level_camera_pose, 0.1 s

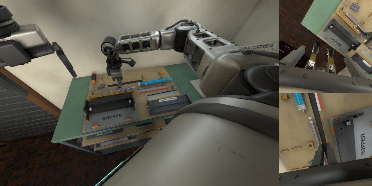R -112 385 381, 3 100 1, 20 0 -98, 11. L -251 181 188, 0 100 0, 79 0 61, 110. Base. Head -38 51. Camera 498, 0 78 63, 100 0 0
R472596345503600501520500402011 L437545297500600500579500561110 B500500500 E500500

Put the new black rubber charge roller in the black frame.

R462597333501600501520500402000
